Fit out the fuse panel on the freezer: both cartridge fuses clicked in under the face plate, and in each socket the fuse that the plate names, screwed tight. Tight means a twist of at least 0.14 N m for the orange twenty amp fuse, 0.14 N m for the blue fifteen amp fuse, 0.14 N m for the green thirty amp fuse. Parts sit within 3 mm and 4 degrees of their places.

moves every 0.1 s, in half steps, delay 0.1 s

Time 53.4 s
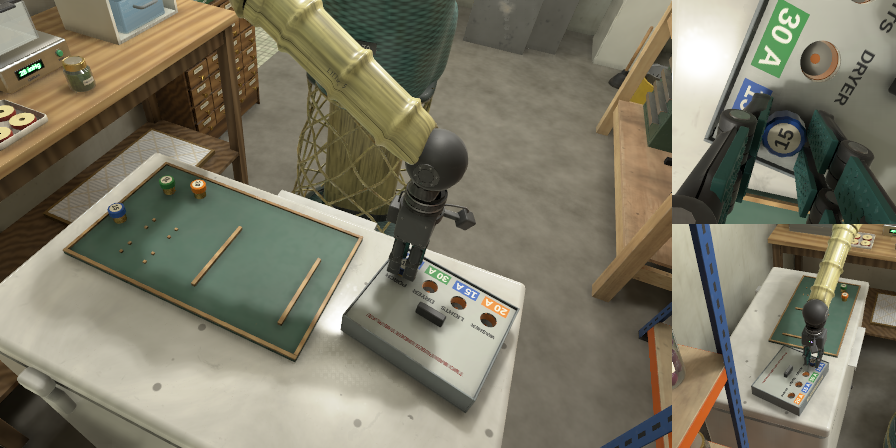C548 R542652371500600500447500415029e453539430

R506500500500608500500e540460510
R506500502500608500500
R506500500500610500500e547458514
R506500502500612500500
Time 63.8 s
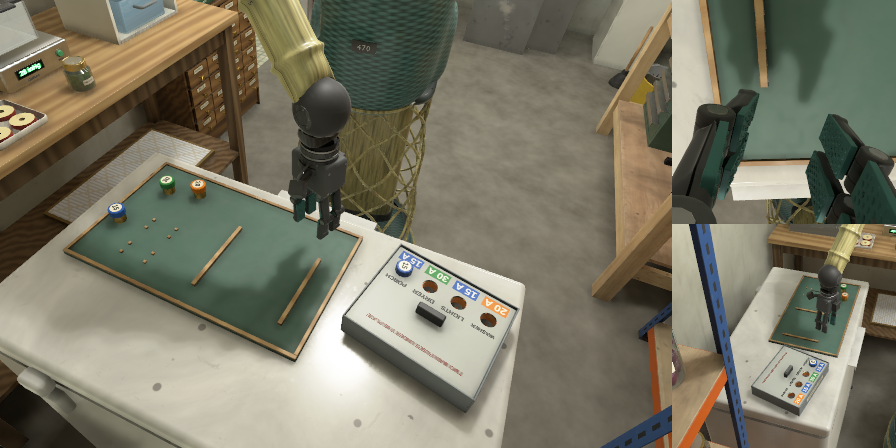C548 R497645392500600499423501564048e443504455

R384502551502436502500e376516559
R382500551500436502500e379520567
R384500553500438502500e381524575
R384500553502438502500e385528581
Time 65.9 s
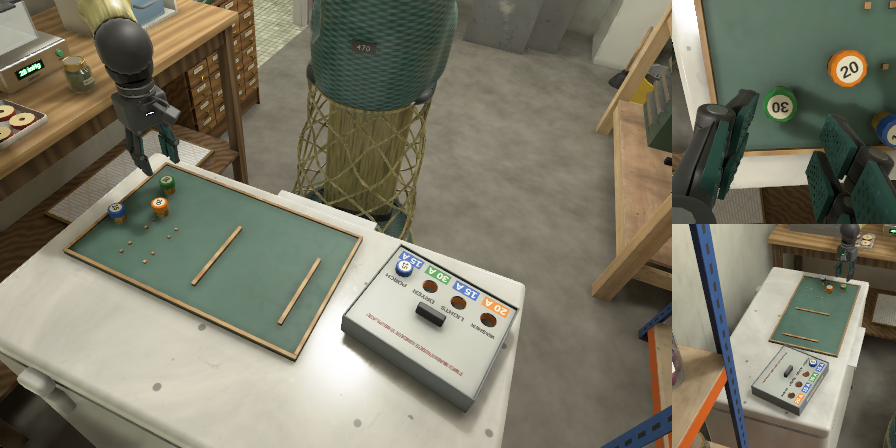C548 R419646428500600500431500428048e368529519

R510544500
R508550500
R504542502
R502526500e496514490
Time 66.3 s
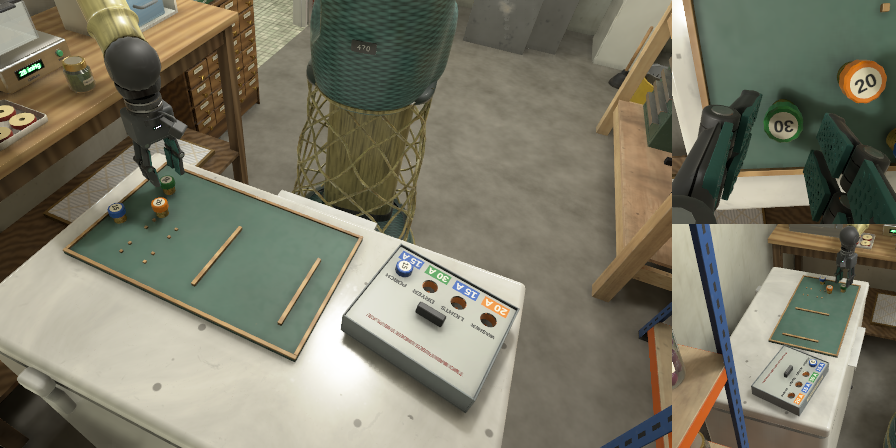C548 R421654428500600500431500428044e369530513

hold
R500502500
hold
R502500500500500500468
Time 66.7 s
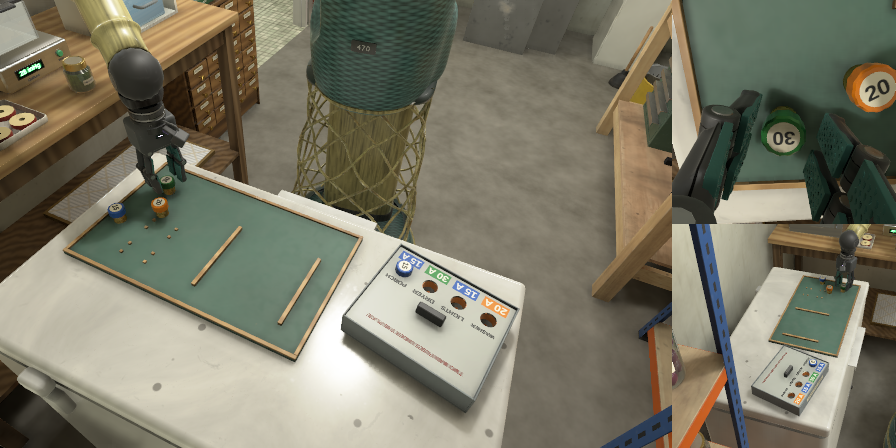C548 R421658428500600500431500428044e368532511

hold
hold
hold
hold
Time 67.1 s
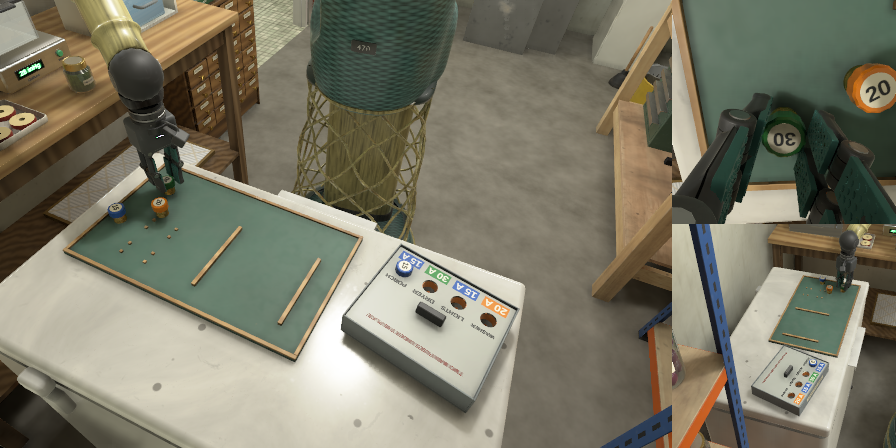C548 R421658428500600500431500428029e368532511

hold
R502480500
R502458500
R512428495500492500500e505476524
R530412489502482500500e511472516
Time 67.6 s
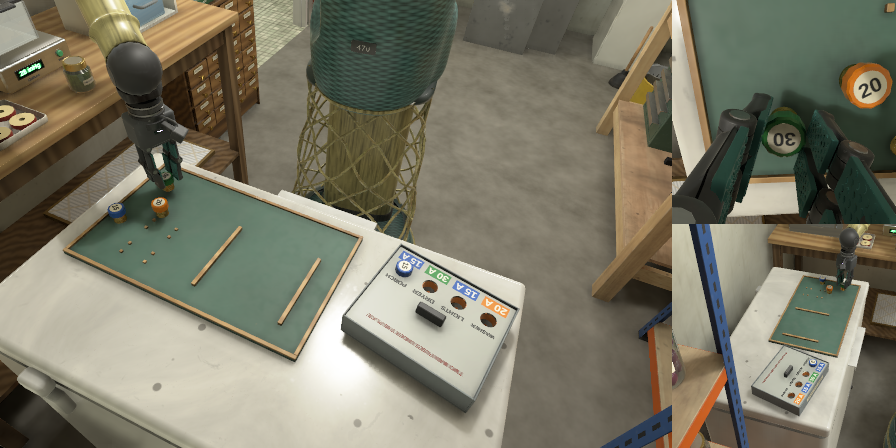C548 R421654427500600499431500428029e368530513

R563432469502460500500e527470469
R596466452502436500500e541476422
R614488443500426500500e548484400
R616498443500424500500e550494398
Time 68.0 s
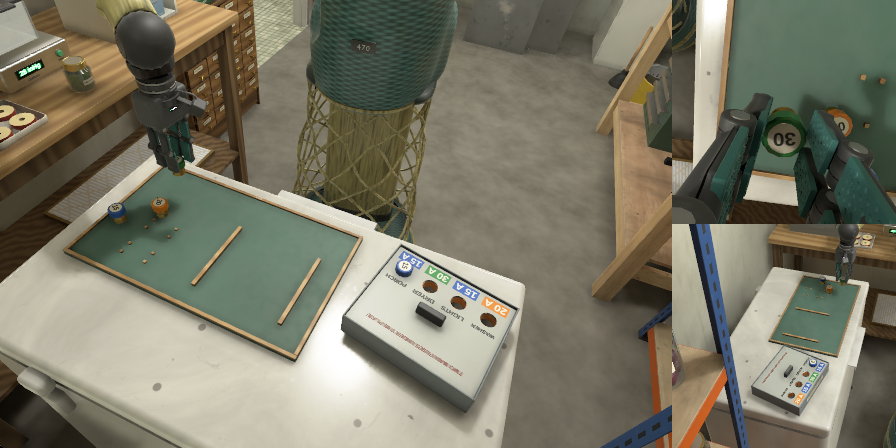C548 R433640421500600500456500410029e374524507

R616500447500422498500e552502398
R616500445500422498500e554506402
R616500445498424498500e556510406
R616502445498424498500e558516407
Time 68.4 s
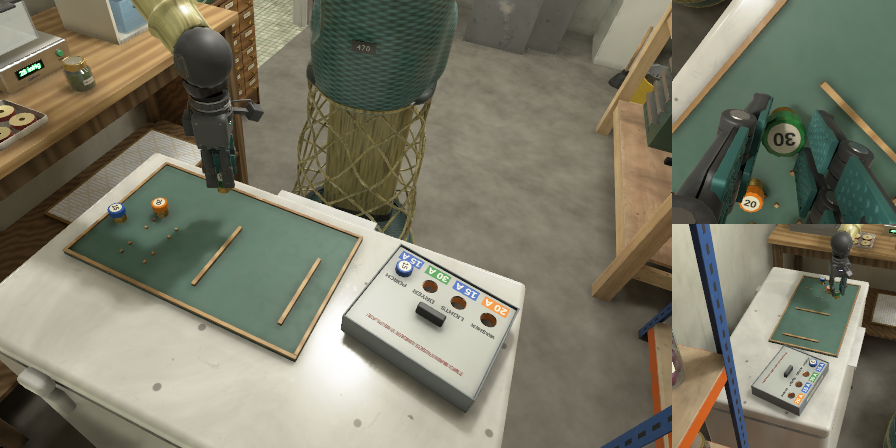C548 R458639409499600501512501401029e386523485

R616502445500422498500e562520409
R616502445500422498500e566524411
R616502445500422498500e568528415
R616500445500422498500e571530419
